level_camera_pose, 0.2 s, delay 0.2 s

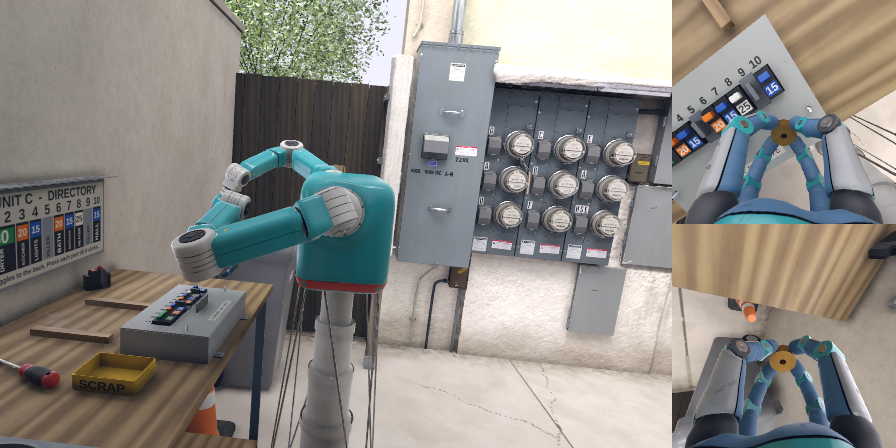R -427 319 1591, -39 92 5, -79 -36 50, 20, tips 0 -18 122, 16 0 123, 0 16 123, -18 0 122. L -310 380 1228, -21 96 16, -12 -19 97, 21, tips 0 17 122, 17 0 122, 0 -17 122, -17 0 122. Base. Camera 521, 1 17 99, 100 -9 0
R393580648461592505421464550020t500500500i500500500m500500500r500500500 L423595557479596516488481597021t500500500i500500500m500500500r500500500 B500500500

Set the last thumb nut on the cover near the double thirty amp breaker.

R404580620465594495408465485006t499522486i467502475m497466474r534502476 L422595543476596513429473565006t500478486i467500475m500532477r533500476
